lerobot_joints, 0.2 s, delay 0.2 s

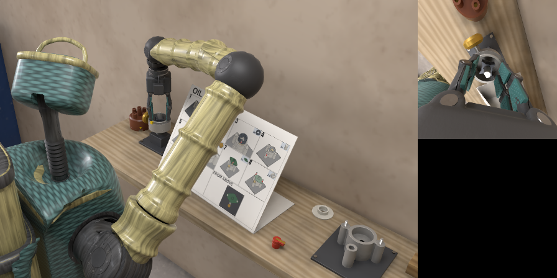R joints 136 2 73 99 136 73 28, 521 253 129, 0 0 -100, 82 -58 0, 44. Torso joints 337. Camera -298 -950 975, 55 63 -55, 77 -64 3
{"j1.pos": 136.4, "j2.pos": 2.3, "j3.pos": 73.0, "j4.pos": 99.4, "j5.pos": 135.9, "j6.pos": 73.2, "j7.pos": 27.9, "grip.pos": 39, "t1.pos": 336.6}

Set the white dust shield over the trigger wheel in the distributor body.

{"j1.pos": 139.8, "j2.pos": 6.1, "j3.pos": 75.6, "j4.pos": 99.2, "j5.pos": 138.9, "j6.pos": 78.3, "j7.pos": 24.9, "grip.pos": 50, "t1.pos": 337.2}
